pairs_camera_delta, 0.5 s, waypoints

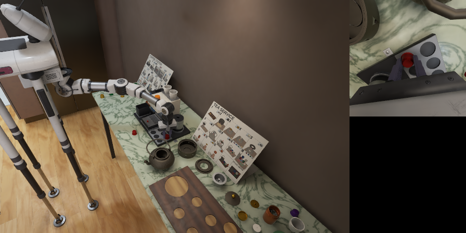R -51 129 1319, -4 79 62, -95 15 -26, 29. Base. Camera 964, 4 -78 -62

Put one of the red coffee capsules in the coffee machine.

position x=+0 y=+1 z=+1 grip=+15 | base forward=+0 left=+0 turn_left=+0.0
